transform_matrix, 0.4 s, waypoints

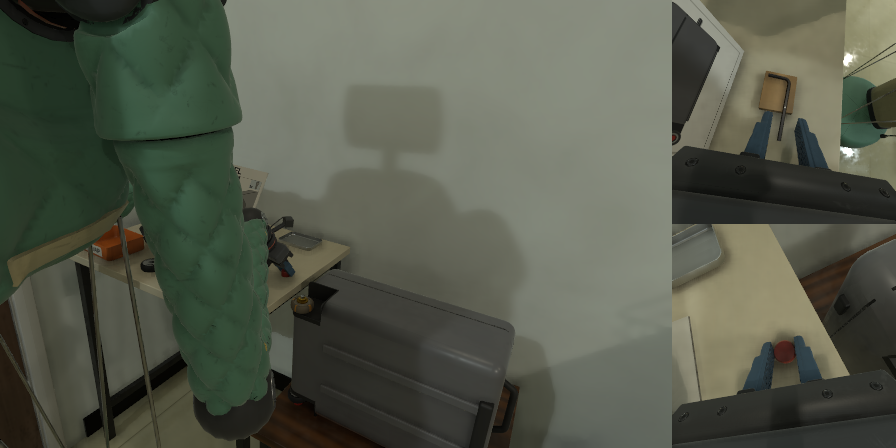R 714 -109 18, 56 -24 -80, -40 -92 0, 27. L 605 161 44, -13 -59 -80, -98 22 0, 30. Base. Camera -261 -534 559, 90 27 -35, 31 -95 7
right matrix: 0.730 -0.396 0.556 0.714 -0.315 -0.918 -0.241 -0.109 0.606 0.001 -0.795 0.018; gripper: 0.027
left matrix: -0.174 -0.976 -0.133 0.605 -0.778 0.219 -0.589 0.161 0.604 0.001 -0.797 0.044; gripper: 0.030
base: 0.000 0.000 0.000

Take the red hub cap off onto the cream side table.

right matrix: 0.732 -0.396 0.554 0.715 -0.315 -0.918 -0.241 -0.110 0.604 0.002 -0.797 0.017; gripper: 0.000
left matrix: -0.167 -0.979 -0.119 0.605 -0.782 0.205 -0.588 0.161 0.600 -0.005 -0.800 0.018
